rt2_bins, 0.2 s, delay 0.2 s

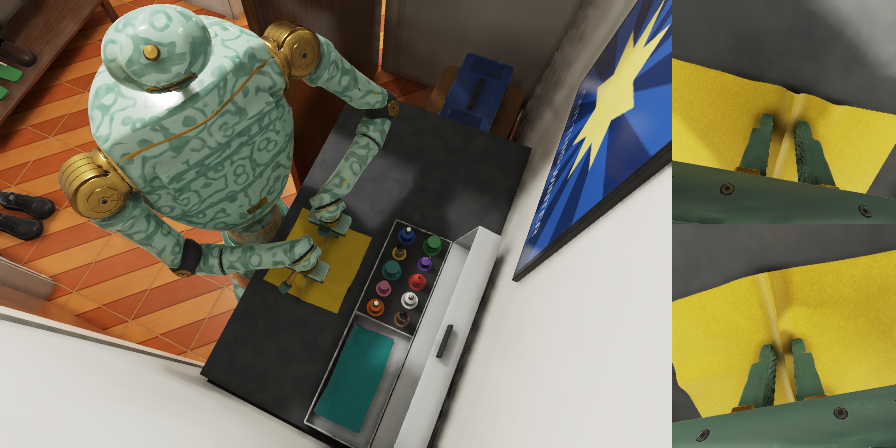R 309 8 13, 0 0 -100, -91 -42 0, 17. L 249 138 13, 0 0 -100, 91 42 0, 23. Base. Camera 657 -117 1299, -30 20 -93, 65 76 -5

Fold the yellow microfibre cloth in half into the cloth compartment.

0 128 128 128 128 128 128 225 128 128 128 127 127 128 215 128 128 128
